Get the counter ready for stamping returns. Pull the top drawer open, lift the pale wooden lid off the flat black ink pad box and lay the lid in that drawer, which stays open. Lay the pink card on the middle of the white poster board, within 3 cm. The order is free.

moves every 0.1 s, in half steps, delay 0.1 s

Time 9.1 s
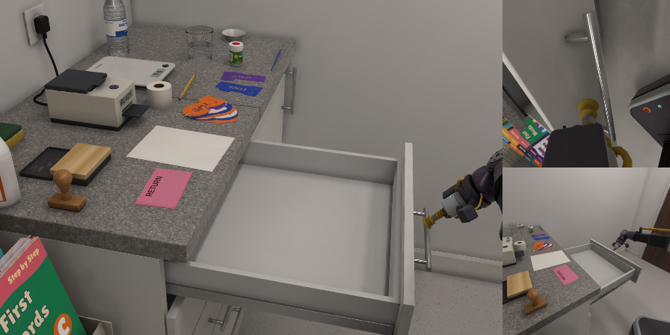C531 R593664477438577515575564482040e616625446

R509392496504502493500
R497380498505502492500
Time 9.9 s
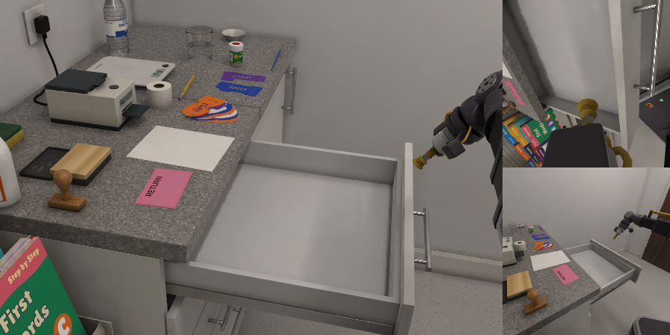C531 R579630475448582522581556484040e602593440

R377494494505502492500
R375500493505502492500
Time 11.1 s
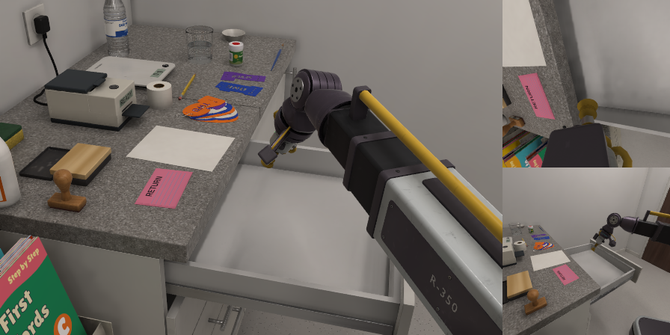C531 R508630471464588532589542484040e537589433

R377500494505502492500
R375500493505502492500
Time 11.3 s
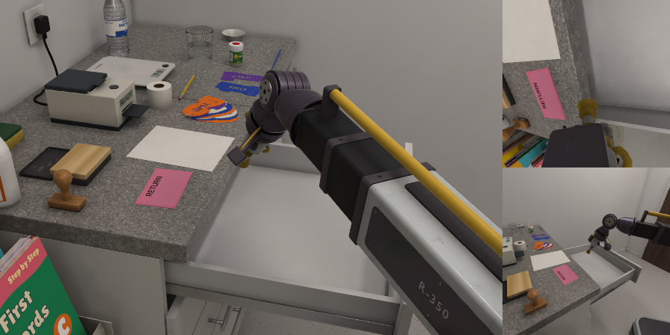C531 R497630471467588534590540484040e526589432

R379500493504502493500
R394502496504502493500
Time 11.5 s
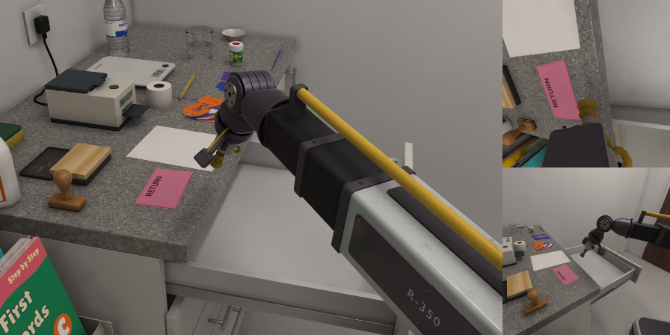C531 R485630470470588536591538484040e514589432

R411500496503502495500
R439500495
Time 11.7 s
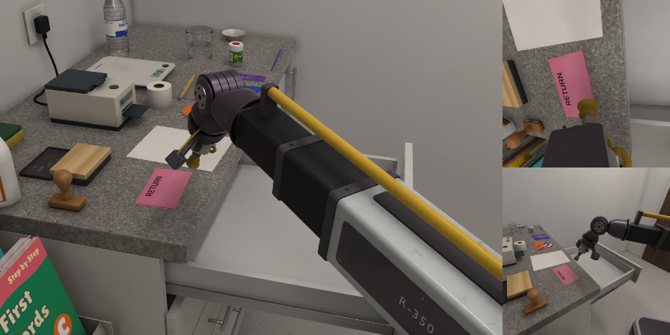C531 R475630470472589537592536484040e504589431

R464500497501500498500
R484500499
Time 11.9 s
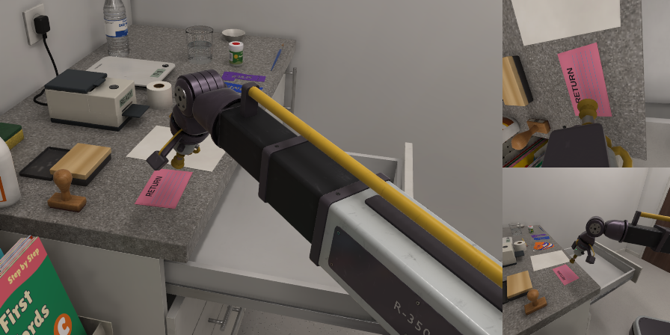C531 R470630470473589537592535484040e498589431

hold
hold
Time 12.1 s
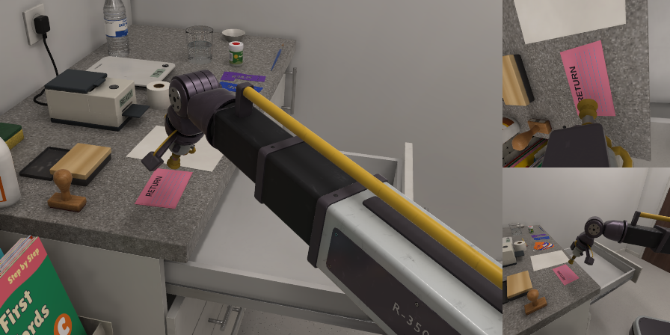C531 R468630470473589538593535484040e496589431

hold
R499506502497500498500
R496512502490500494500
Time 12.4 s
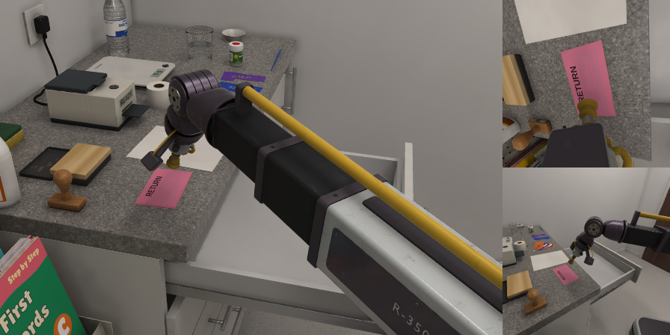C531 R468630470473589538592535484040e495589431

R491522506484500488500
R488530509477500484500
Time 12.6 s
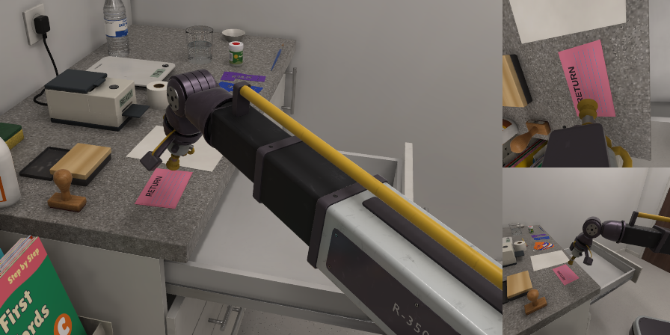C531 R468631470475591534593532483040e495589432

R486538510472500480500
R485540512469500478500
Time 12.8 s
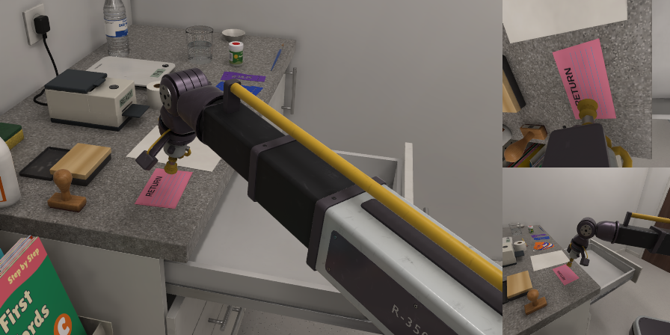C531 R467634471481594527595525481040e491590436

R486538510470500479500
R488534509474500481460
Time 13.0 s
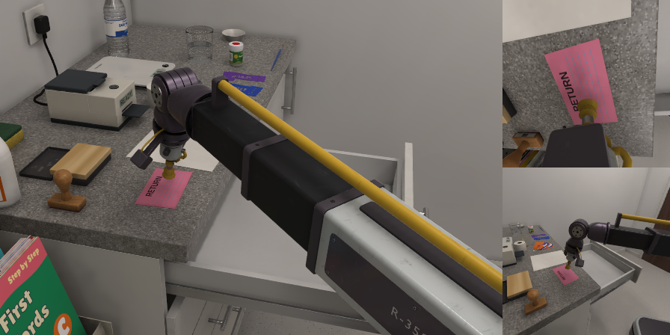C531 R465638472487598518596516479040e487592441

R491528506482500487500
R495524504487500490500
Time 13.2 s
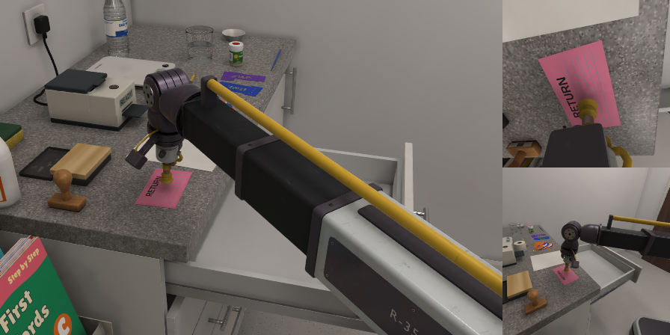C531 R464641473493599510597509478040e483594447

R499524502
R499524502
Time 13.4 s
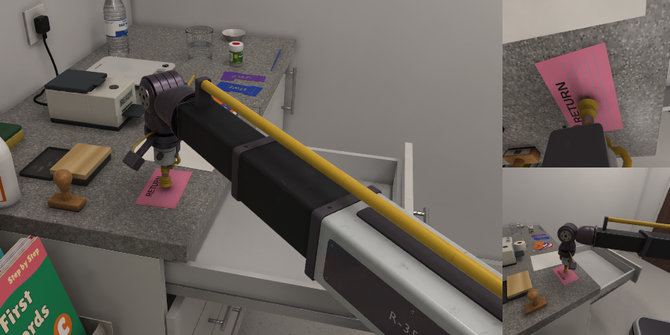C531 R464643473496600506597505477000e480595449

R500518500
hold
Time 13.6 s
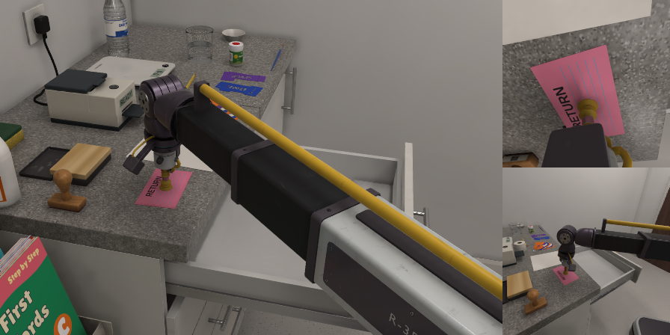C531 R464645473496600506597505477000e480597450

hold
R500490500
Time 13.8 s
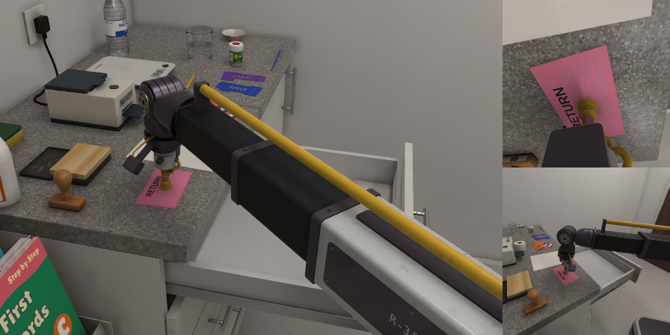C531 R464646473496600506597505477000e480598450

R499470502503500502500
R500442507510500506500
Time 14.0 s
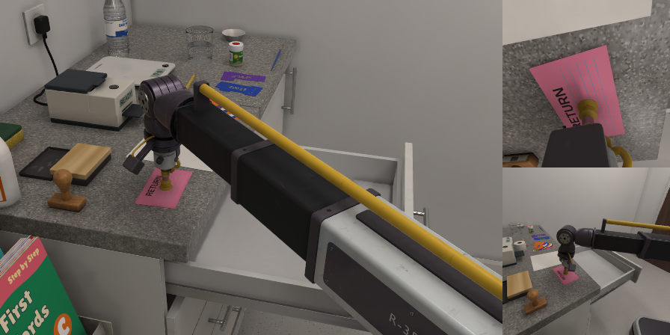C531 R464645473496600506597505477000e480597450

R503426518517500511500
R506436551524500515500
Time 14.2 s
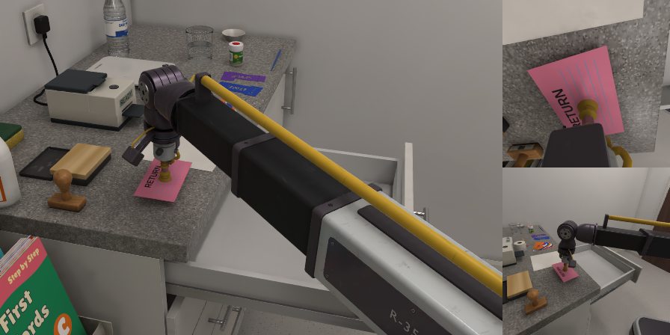C531 R464639474494599509597508478000e480594449

R508456585527500517500
R509478611522500514500
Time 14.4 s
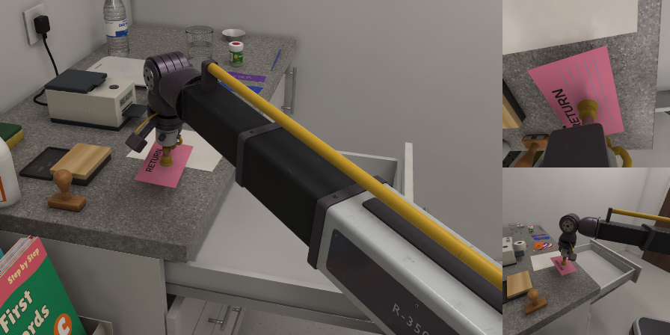C531 R464633479489598517597514479000e483588449

R509492618514500508500
R510502617495500497500
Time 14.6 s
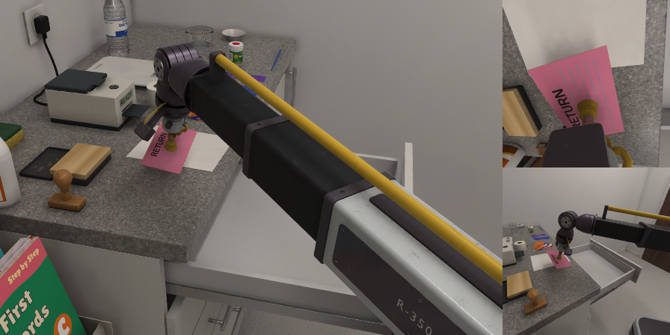C531 R465631490485596524596520480000e485587455

R510512610480500487500
R507528594471500482500
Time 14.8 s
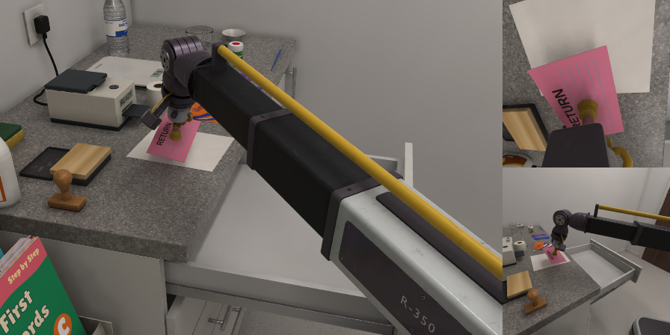C531 R466632500486597521596518479000e486587465

R507548572474500481500
R504556543481500486500
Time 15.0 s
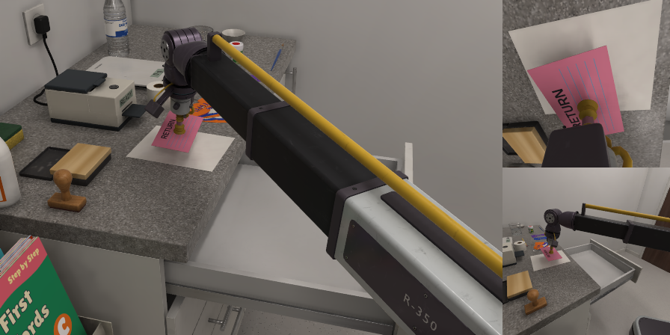C531 R467635509492599512597510478000e483587479

R501554517485500491500
R500542500492500495500
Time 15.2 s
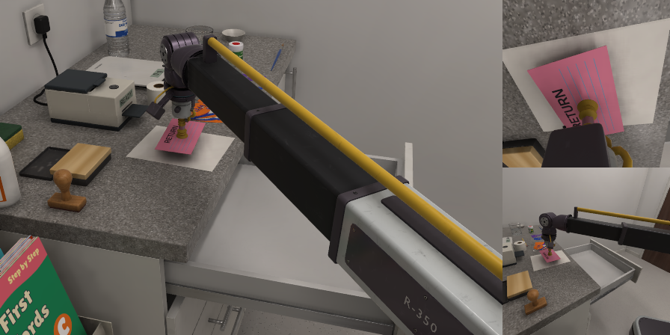C531 R467640513497600506597505477000e481592487

R501532498
R501520498
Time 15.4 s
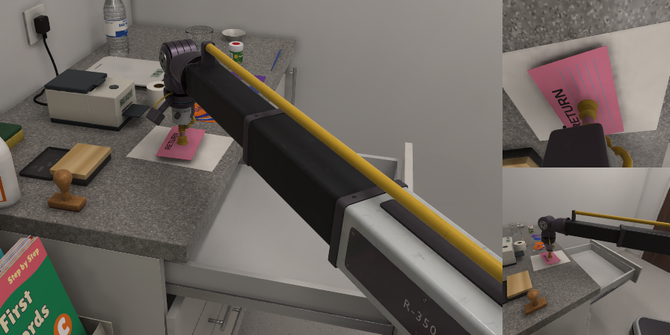C531 R467644513498600503597503477000e480595489

hold
R500502500
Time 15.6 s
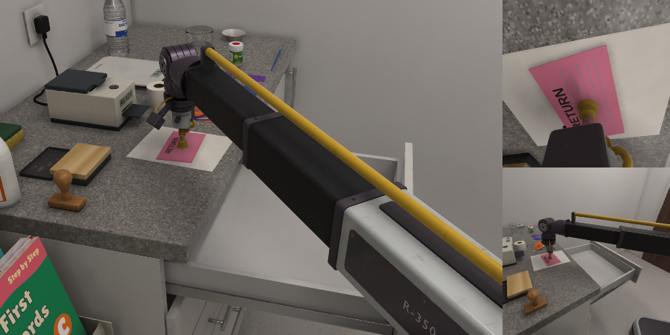C531 R467645513498600503597502477000e480597490

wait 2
R500502500500500500530
hold
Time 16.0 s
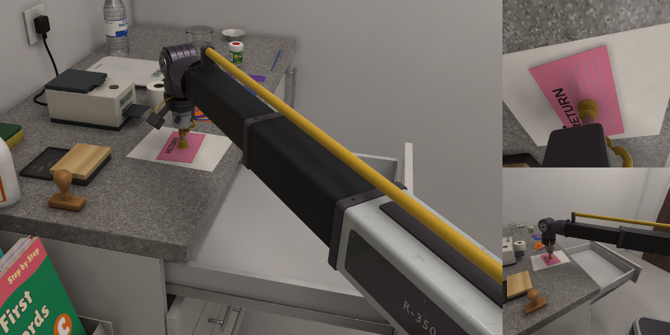C531 R467645513498600503597502477000e480597490

hold
hold
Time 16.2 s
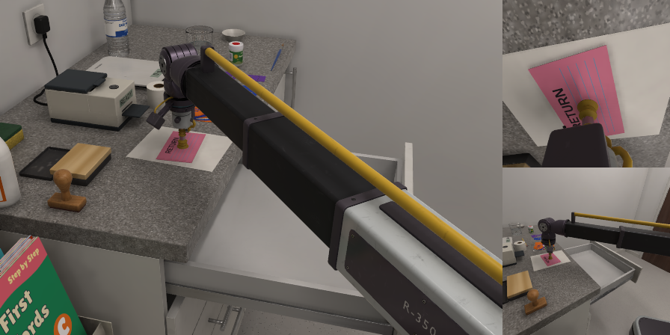C531 R467645513499600503597502477040e480597490

hold
hold
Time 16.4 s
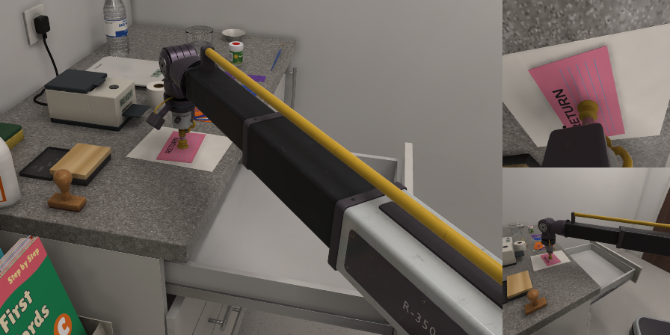C531 R467646513499600503597502477040e480598490

R500490500
R500476500502500501500
R500452500504500505500
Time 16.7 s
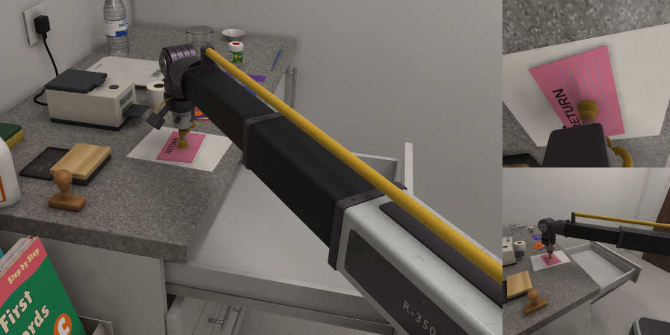C531 R467645513499600503597502477040e480597490

R500428500509500508500
R487414490513500513500
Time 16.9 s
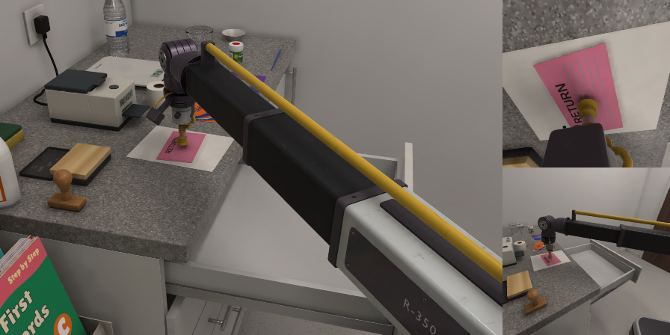C531 R467642513498600504597503477040e480594489

R465412476518500516500
R439430458521500520500
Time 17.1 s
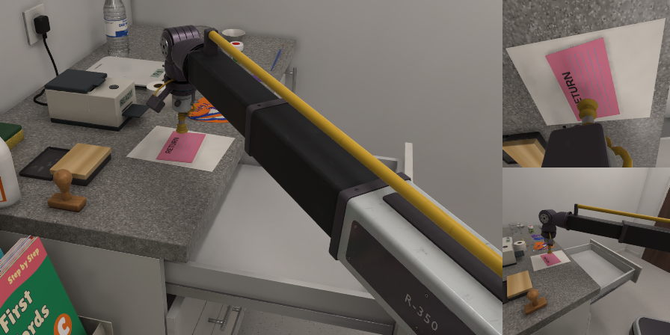C531 R467634513494600508597508478040e482587487

R417454444522500521500
R406480435522500521500
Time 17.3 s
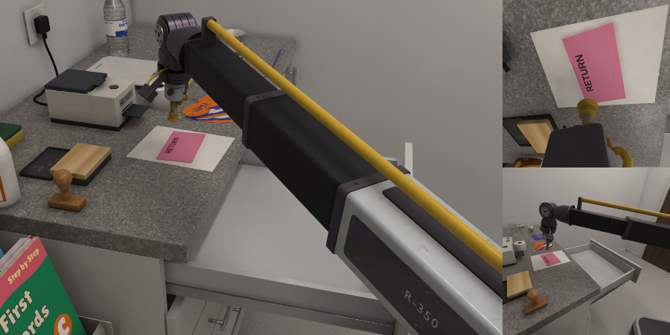C531 R462626509488598514596515478040e480581481

R401494432521500520500
R403498433519500519500
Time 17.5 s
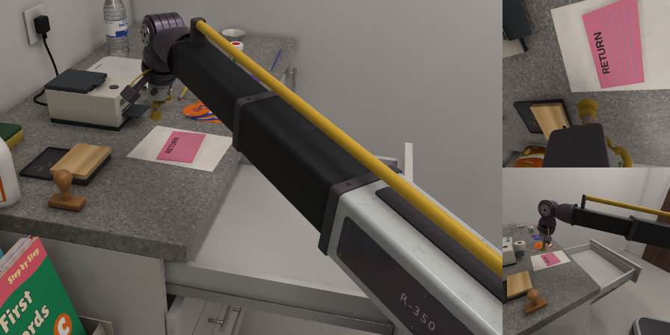C531 R453624503481596521595523480040e475580472

R403500433517500518500
R406500435517500518500
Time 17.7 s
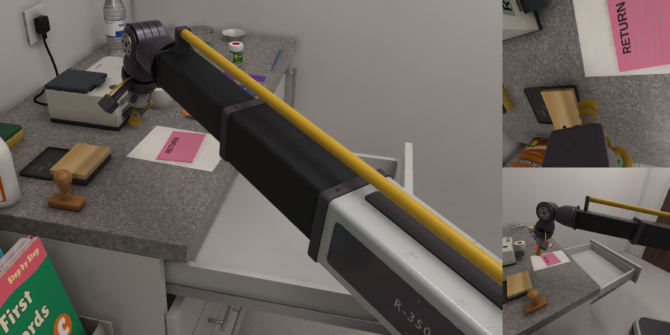C531 R444624497476593527594530481040e470581463

R418500442515500514500
R438500456511500512500
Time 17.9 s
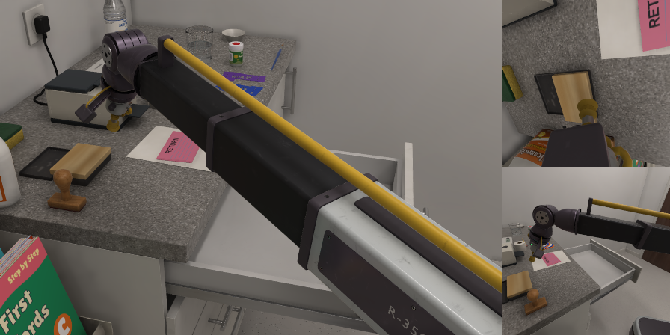C531 R435623490471590533592536483040e464582455

R457500471509500508500
R476500482
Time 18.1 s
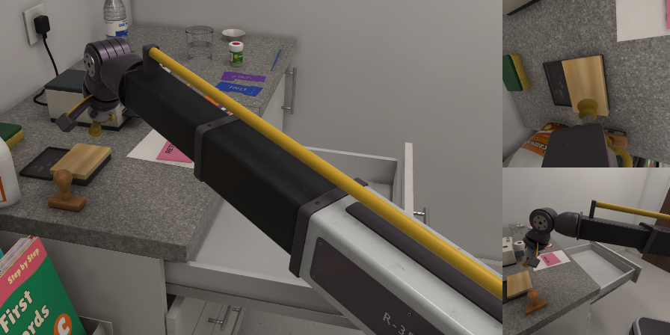C531 R428623486467587536590540485040e460583449

hold
hold
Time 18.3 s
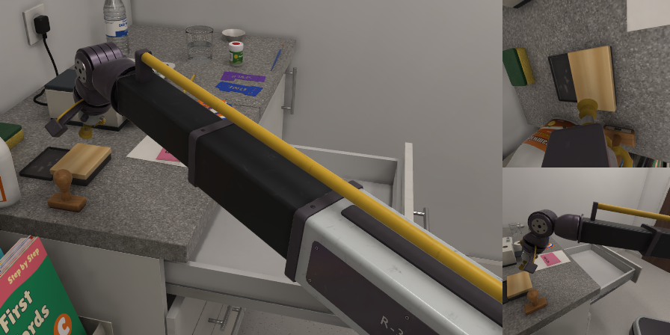C531 R425623484466586539589542486040e458584447

hold
R497506501495500497500
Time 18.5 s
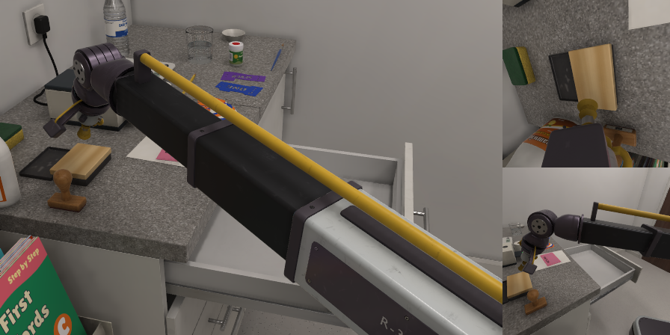C531 R425623484466586539589542486040e458584447

R495512504491500492500
R492522509483500485500
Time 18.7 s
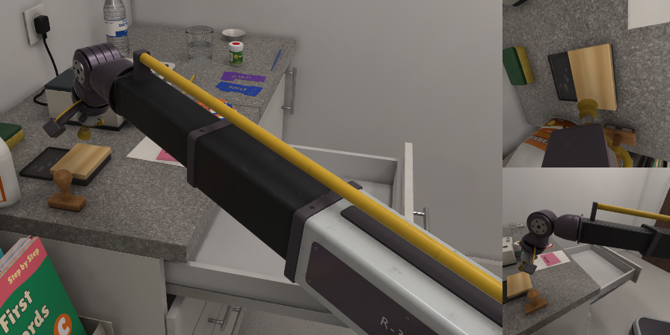C531 R425624484467587537590541485040e458584447

R491530511478500479500
R487536513473500476500
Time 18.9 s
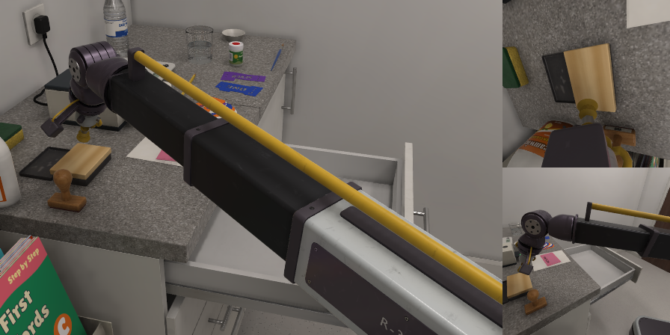C531 R424626485471590532592536483040e455584449

R487538513470500472500
R487536513470500472500
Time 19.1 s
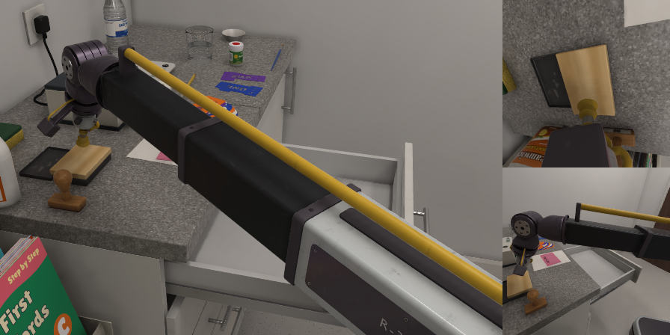C531 R423630486479595524594526480040e451585454

R488532511473500476460
R490528508478500482500
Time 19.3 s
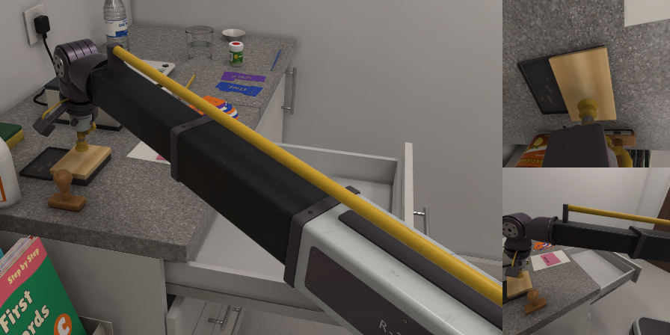C531 R422633487487598515596516478040e446587460

R494524506485500486500
R498524503491500492500
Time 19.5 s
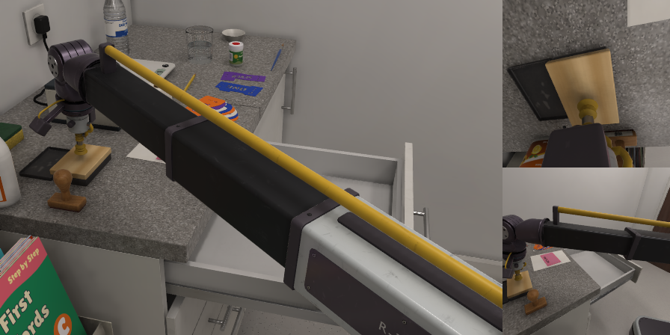C531 R421636488493599508597509477000e441588465

R499524502
R500518500
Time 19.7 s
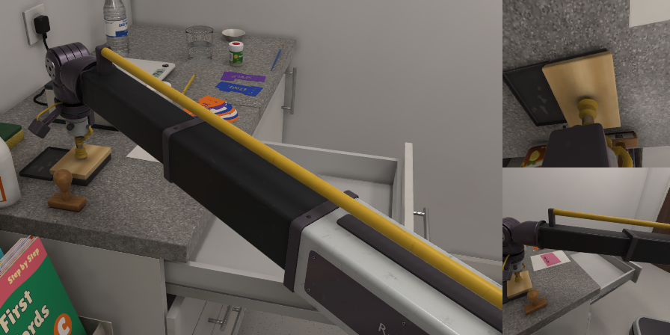C531 R420638488495600505597506477000e439590467

hold
hold
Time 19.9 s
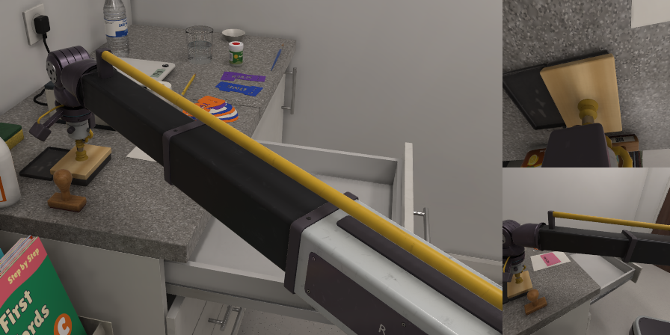C531 R421639488495600505597506477000e439592467

hold
R499486502502500501500
R500468500505500503500
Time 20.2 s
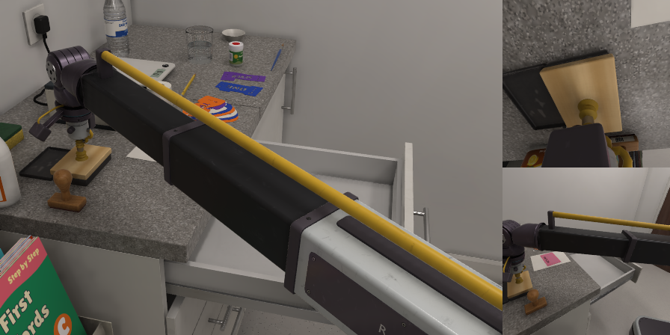C531 R421639488496600504597505477000e439592467

R506440499510500506500
R518424497517500511500
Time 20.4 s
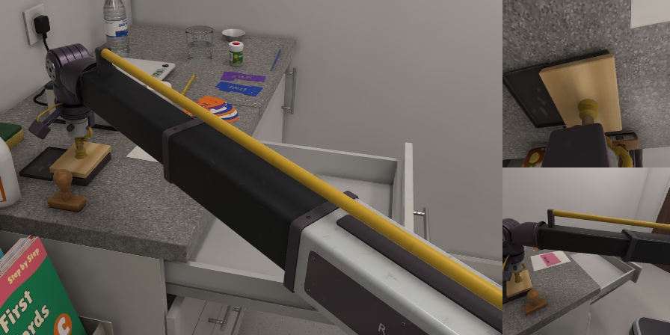C531 R420637488495600506597506477000e439590467

R552434497523500516500
R590454492530500521500
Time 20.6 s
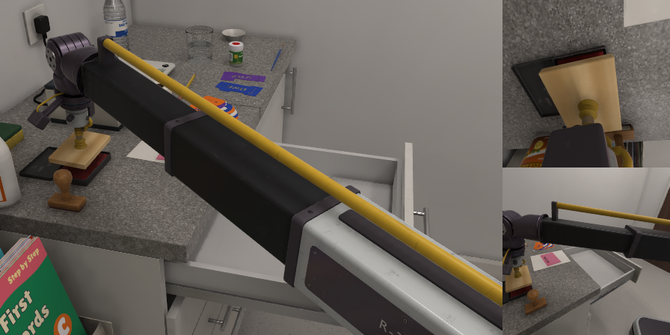C531 R421630488492599510597510477000e442584464

R618482488530500521500
R625494488530500521500
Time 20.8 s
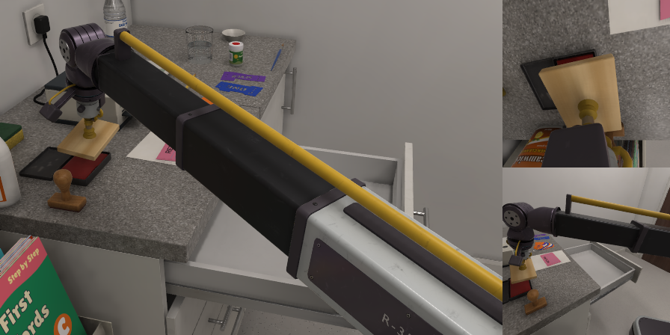C531 R429625487486597519596518479000e452581459

R625502488526500519500
R630504489525500516500
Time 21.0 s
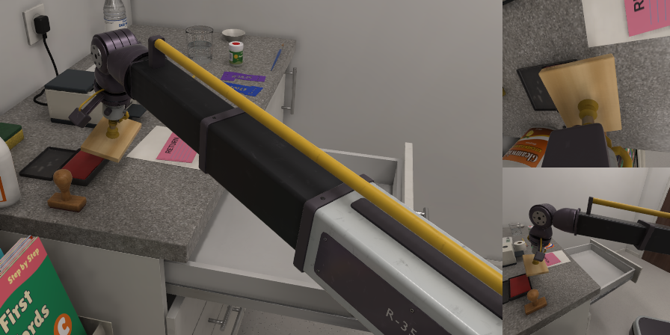C531 R440625486479594528595526481000e466582453

R630504489518502509500
R628504488510502499500
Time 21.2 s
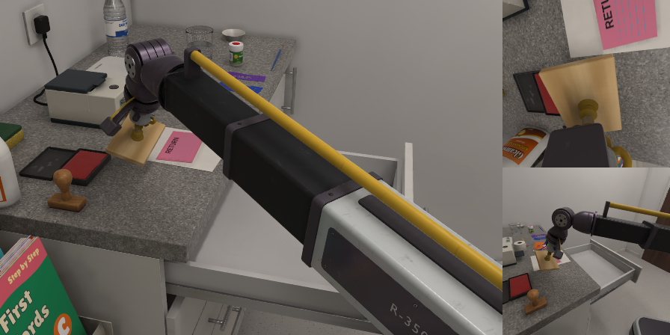C531 R453625485474590536593533483000e480584448

R625502488503502495500
R627504489501502491500
